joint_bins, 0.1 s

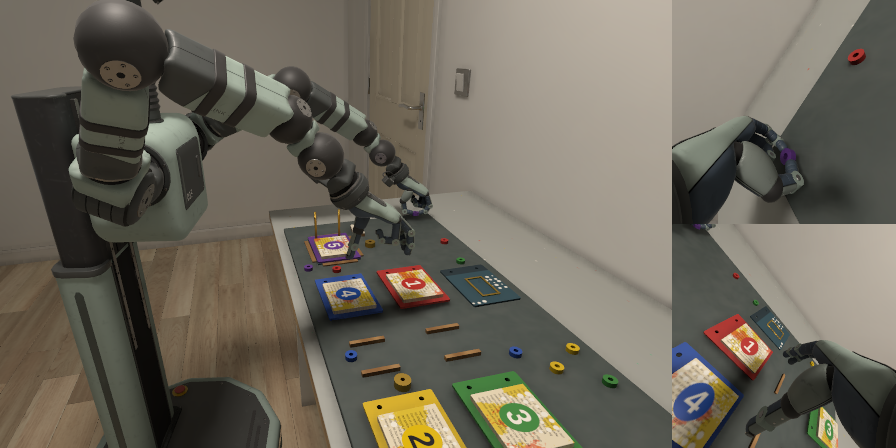R joints 155 36 23 120 31 -1 -28, 504 -223 139, 0 0 -100, 98 18 0, 81, tips 13 -11 103, 20 90 104, 5 89 105, -9 34 55. L joints 120 -12 -23 77 -21 -5 19, 661 216 26, 0 -1 -100, -100 -3 0, 6, tips 15 -25 91, 16 -51 91, 5 -37 57, -8 -34 51. Torso joints 628. Base. Camera 422 -880 469, 1 92 -39, 100 -2 -2

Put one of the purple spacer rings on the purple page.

128 128 128 128 128 128 128 255 128 128 128 128 128 128 128 128 128 128 128 128 143 128 141 149 137 133 121 0 127 128 127 128 128 128 128 128 128 128 128 127 128 128 128 128
